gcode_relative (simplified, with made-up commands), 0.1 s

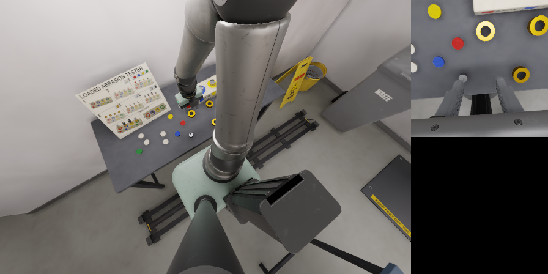R 339 -24 173, 0 -1 -100, 0 -100 1, 47. Base. Camera -20 120 755, 31 -20 -93, -53 -85 0

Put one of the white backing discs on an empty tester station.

G91 G1 X1.9 Y21.9 Z-9.4
